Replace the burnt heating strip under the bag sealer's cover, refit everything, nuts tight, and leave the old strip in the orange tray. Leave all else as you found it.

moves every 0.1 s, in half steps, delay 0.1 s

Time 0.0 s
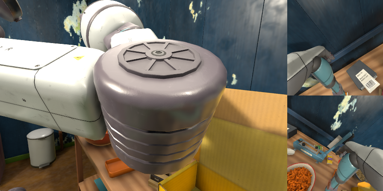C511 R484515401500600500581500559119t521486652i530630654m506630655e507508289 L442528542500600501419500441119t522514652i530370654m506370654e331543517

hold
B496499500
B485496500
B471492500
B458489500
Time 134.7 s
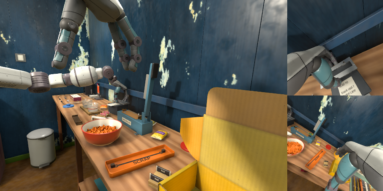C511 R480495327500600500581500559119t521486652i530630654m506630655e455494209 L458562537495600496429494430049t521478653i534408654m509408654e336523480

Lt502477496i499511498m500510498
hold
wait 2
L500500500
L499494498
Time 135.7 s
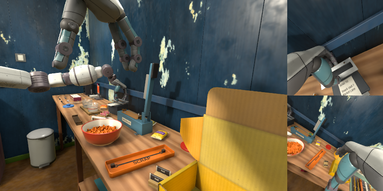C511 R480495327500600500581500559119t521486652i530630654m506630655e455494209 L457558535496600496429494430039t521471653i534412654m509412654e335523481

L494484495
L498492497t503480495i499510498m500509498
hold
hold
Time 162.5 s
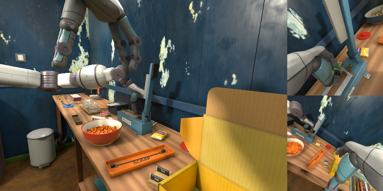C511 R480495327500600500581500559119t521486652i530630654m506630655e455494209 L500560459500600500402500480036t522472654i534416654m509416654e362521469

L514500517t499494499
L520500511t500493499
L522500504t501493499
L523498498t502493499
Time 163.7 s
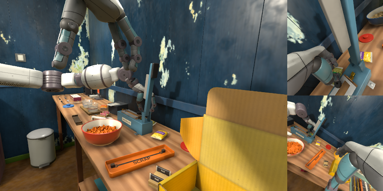C511 R480495327500600500581500559119t521486652i530630654m506630655e455494209 L507560456500600500402500480025t524462652i534416654m509416654e369520464

L481500491t498508501
L478500496t497508501e480498514
L477500502t496508501
L480498509t495507501
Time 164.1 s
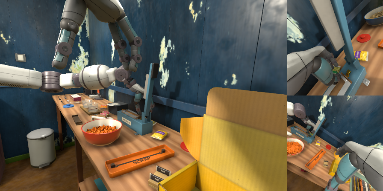C511 R480495327500600500581500559119t521486652i530630654m506630655e455494208 L504560454500600500402500480029t526466653i534416654m509416654e365521466

L483500514t494505501
L487500519t494502500
L484500516
L479500508t495498499
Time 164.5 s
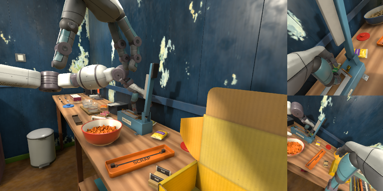C511 R480495327500600500581500559119t521486652i530630654m506630655e455494209 L500560456500600500402500480036t522473654i534416654m509416654e362521469

L480500499t498497499
L489500498t502496500
hold
hold
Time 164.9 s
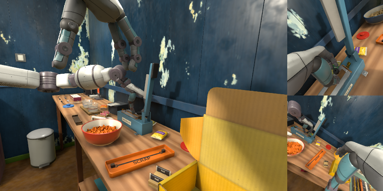C511 R480495327500600500581500559119t521486652i530630654m506630655e455494209 L497560457500600500402500480033t520469653i534416654m509416654e359522470

Lt501499500
L498500501t501496500i500502500m500503500
Lt500493500i500506500m500506500
Lt500491500i500509500m500509500
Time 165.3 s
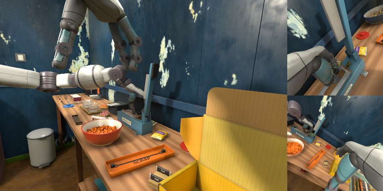C511 R480495327500600500581500559119t521486652i530630654m506630655e455494209 L497560457500600500402500480028t521466653i534418654m509418654e359522470

Lt500495500i500510500m500510500
Lt500495500i500499500m500505500
Lt501494498i499502499m500501499
Lt502481494i498508497m499506496
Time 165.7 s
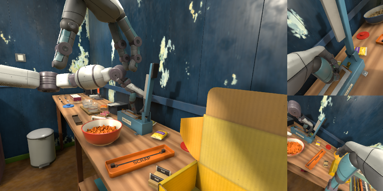C511 R480495327500600500581500559119t521486652i530630654m506630655e455494209 L497560457500600500402500480017t521461654i534422655m509424655e359522470

Lt503476491i498512496m499510495
Li498513496
Lt502477492i498514496m500511496
L502500499500512500500
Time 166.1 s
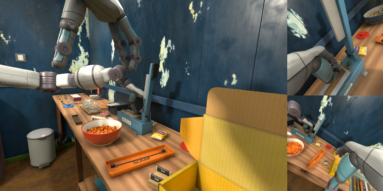C511 R480495327500600500581500559119t521486652i530630654m506630655e455494209 L497560457500600500402500480014t522458653i534423655m509425654e359522470

L500500500500534500500
L500500500500556500500e502486503
L500500500500568500500t502476491i498514495m499511495
L499500498500574500500t503471489i498516494m499513494
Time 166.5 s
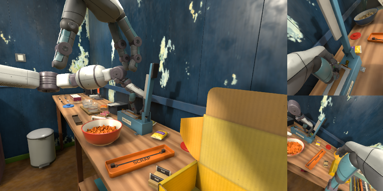C511 R480495327500600500581500559119t521486652i530630654m506630655e455494209 L497560457500600500400500510013t521458653i534423655m509425654e360520470

L499500498500576500500t504468487i497518494m499514493
L499500498500576500500m499515493e553492468
L499500498498578501500
L499500498501580502500i497518493
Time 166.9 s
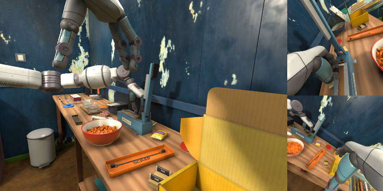C511 R480495327500600500581500559119t521486652i530630654m506630655e455494209 L497560457501600500421501561012t521457653i534423655m509425654e370519463

L498500497501582502500e594458432
L498500497501574502500
L498500497502560503500t504470487i497516494m499514493
L496500498502546503500
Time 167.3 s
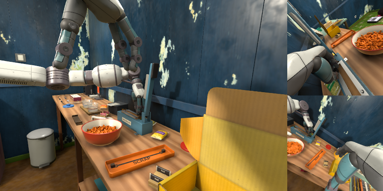C511 R480495327500600500581500559119t521486652i530630654m506630655e455494209 L497560457502600499465502593012t521458653i534424654m509426654e389510448

L495500496502526503500
L495500496502510503500
Lt504467487i498516494
hold
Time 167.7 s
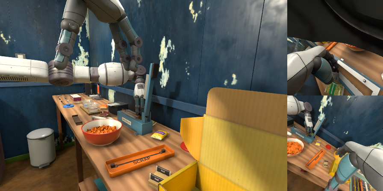C511 R480495327500600500581500559119t521486652i530630654m506630655e455494209 L497560457501600499481501598012t521459653i533425654m508426653e396506440

Lt503476492i498511496m500509496
Lt501493498i499503499m500503499
Lt501500500i499499500m500499500
Lt501500500i500499500
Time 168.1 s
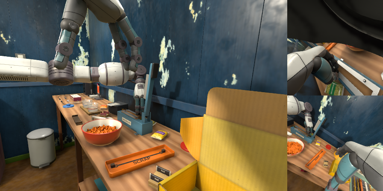C511 R480495327500600500581500559119t521486652i530630654m506630655e455494209 L497560457501600500481501598015t520460653i533424654m508426654e396506440

Lt501499500i500499500m500499500
Lt501499500i500499500m500499500
Lt502502499i500496500m500497500
Lt502507499i500493500m500492500
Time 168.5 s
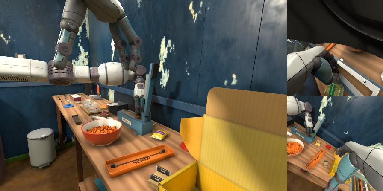C511 R480495327500600500581500559119t521486652i530630654m506630655e455494209 L497560457501600500481501598019t519463653i533422654m508423654e396506441

Lt503509499i500493500m501489500
Lt501506500m501493500
Lt500502501m501498501
Lt500499501
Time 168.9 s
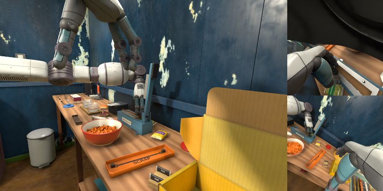C511 R480495327500600500581500559119t521486652i530630654m506630655e455494209 L497560457500600500481500598034t522470653i533415654m509415655e396506441

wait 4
L500496500
L498482501500498500500
L494468502500494500500
L480470502500482500500e439516573
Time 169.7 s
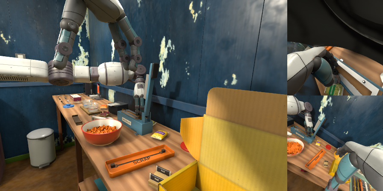C511 R480495327500600500581500559119t521486652i530630654m506630655e455494209 L497558457500600500479500598034t522469653i533415654m509415655e394506444

L467480501500474500500
L459486504499470498500
L461484503497468500500
L450490501497456500500
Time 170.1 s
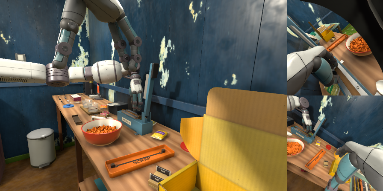C511 R480495327500600500581500559119t521486652i530630654m506630655e455494209 L490553458500600501461499592034t522469653i533415654m509415655e375512461

L437496500497446500500
L425502504497440500500e363528577
L419502506497434500500
L410502504499426498500
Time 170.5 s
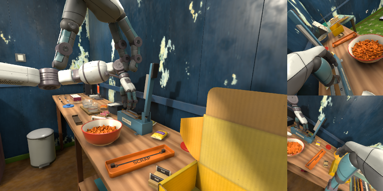C511 R480495327500600500581500559119t521486652i530630654m506630655e455494208 L476552458499600501428499570034t522469653i533415654m509415655e348518477

L405504501499420498500
L405500501496422498500e366510536
L405504501497422500500e388540515
L402504503498418501500e406572498
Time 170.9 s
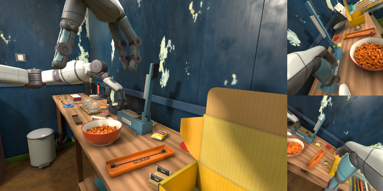C511 R480495327500600500581500559119t521486652i530630654m506630655e455494209 L456553459500600501402500520034t522469653i533415654m509415655e320522485

L397506504498414501500e425582487
L396516505498412501500e433560488
L403532505500416503500
L433560503500442503500
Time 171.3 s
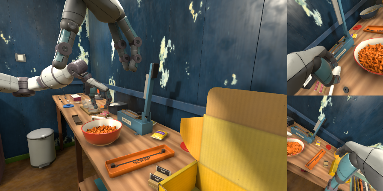C511 R480495327500600500581500559119t521486652i530630654m506630655e455494209 L435555459501600500409501458034t522469653i533415654m509415655e304534483

L468584500501472504500
L491578501
L500552500
L502524499500500500500
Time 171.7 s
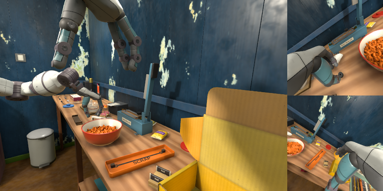C511 R480495327500600500581500559119t521486652i530630654m506630655e455494209 L428569460500600500419500441034t522469653i533415654m509415655e300540481

hold
hold
hold
L500514503
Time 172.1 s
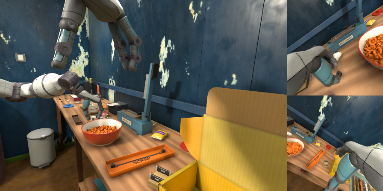C511 R480495327500600500581500559119t521486652i530630654m506630655e455494209 L428571459500600500419500441034t522469653i533415654m509415655e300541481

L500526503e492502499
L498532501
L497530500
L499526498
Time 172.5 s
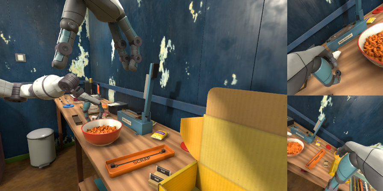C511 R480495327500600500581500559119t521486652i530630654m506630655e455494209 L428576460500600500419500441034t522469653i533415654m509415655e298542480

L500520500
hold
L500504500
hold
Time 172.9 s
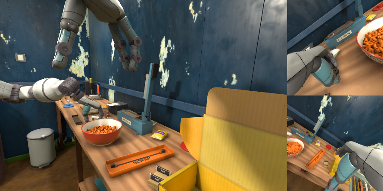C511 R480495327500600500581500559119t521486652i530630654m506630655e455494209 L428580460500600500419500441034t522469653i533415654m509415655e298543479

hold
Lt500496500i500502501m500504500
Lt500493500i500505501m500508500
Lt500490500i500509500m500510500
Lt500489500i500510500m500506500
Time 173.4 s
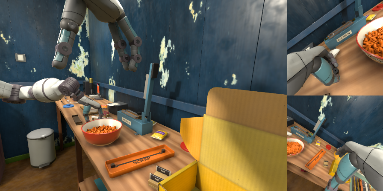C511 R480495327500600500581500559119t521486652i530630654m506630655e455494209 L428580460500600500419500441021t522463653i533420655m509422655e298543479

Lt500496500m500506500
Lt500498499i500502499m500503499
Lt501490496i499505497m499506497
Lt502481493i499508496m499509495
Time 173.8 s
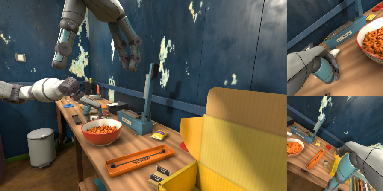C511 R480495327500600500581500559119t521486652i530630654m506630655e455494209 L428580460500600500419500441015t521461653i534424654m509426655e298543479

Lt502479493i499509497m499509496
hold
Li498509497
Li498510497m500509496
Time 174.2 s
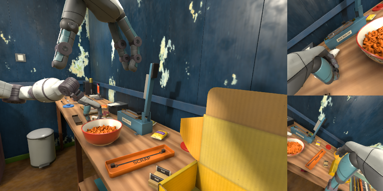C511 R480495327500600500581500559119t521486652i530630654m506630655e455494209 L428580460500600500419500441013t522458652i534424654m509426654e298543479

L500492500
L500478500
L500454500
L500430500
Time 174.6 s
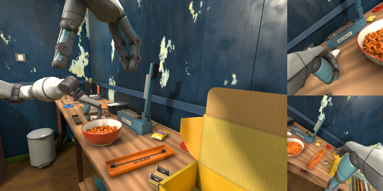C511 R480495327500600500581500559119t521486652i530630654m506630655e455494209 L428575460500600500419500441013t522459653i534425654m509426654e298542480

L503408500e525462514
L506398501e530458515
L529408506501494502500e556468510
L564442514501486502500e589488498
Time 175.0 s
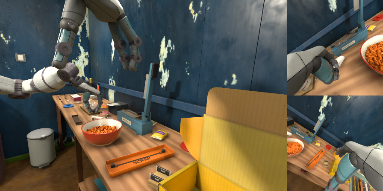C511 R480495327500600500581500559119t521486652i530630654m506630655e455494209 L430555460501600500420501440013t522459653i534425654m509426654e305534483

L594474519498480501500e610500489
L608494522498478501500e617504482
L612502524503476500500e615502476
L609504523503476500500e611498471
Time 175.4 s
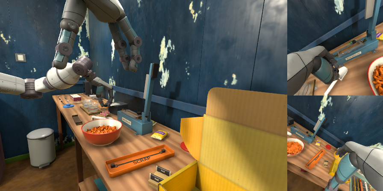C511 R480495327500600500581500559119t521486652i530630654m506630655e455494209 L452552465499600499431499428013t522459653i534425654m509426654e329534479

L604502522502478499500e605492468
L595504521502480499500
L578506516503484498500
L554504511503488498500
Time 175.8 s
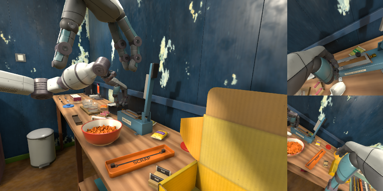C511 R480495327500600500581500559119t521486652i530630654m506630655e455494209 L471552469499600499442499419013t522459653i534425654m509426654e349533472

L529502506
L511502505
L501502502502498499500
hold
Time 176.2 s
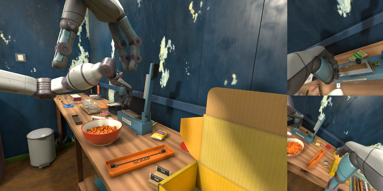C511 R480495327500600500581500559119t521486652i530630654m506630655e455494209 L475552470500600500444500417013t522459653i534425654m509426654e353532470

hold
L500512500
L497522500
L496526498
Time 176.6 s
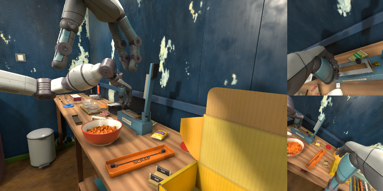C511 R480495327500600500581500559119t521486652i530630654m506630655e455494209 L475555470500600500445500417013t522459653i534425654m509426654e352534470

L496524498
L499520498
L500514500
L500512500
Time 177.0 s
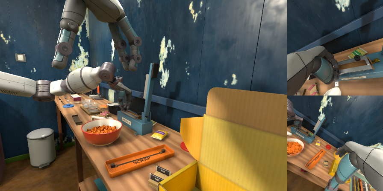C511 R480495327500600500581500559119t521486652i530630654m506630655e455494209 L474558470500600500445500417013t522459653i534425654m509426654e351536470

L500514500e495500503
L500514500
hold
Lt503481494
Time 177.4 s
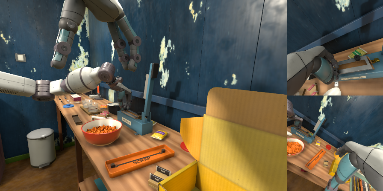C511 R480495327500600500581500559119t521486652i530630654m506630655e455494209 L474559470500600501445501417012t522459653i534425654m509426654e351535470

hold
hold
L500506500
L502502499
L504500499
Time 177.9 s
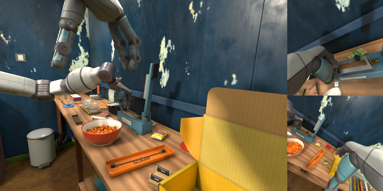C511 R480495327500600500581500559119t521486652i530630654m506630655e455494209 L474558470500600501445501417013t522459653i534425654m509426654e351535470

L504500499
L502502499
L500506500
L500508500
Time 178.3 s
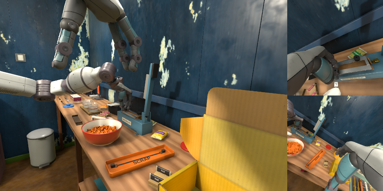C511 R480495327500600500581500559119t521486652i530630654m506630655e455494209 L475559469500600500445500417013t522459653i534425654m509426654e351535470

L500508500
L500506500
hold
hold
hold
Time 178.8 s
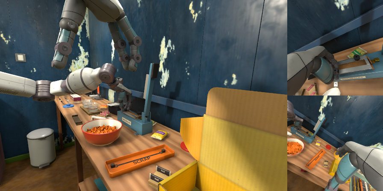C511 R480495327500600500581500559119t521486652i530630654m506630655e455494209 L475560470500600500445500417013t522459653i534425654m509426654e351536470

L500502500500526500500
L500502500500556500500
L497502500499580498500e444492527
L497502500499594498500e441476531
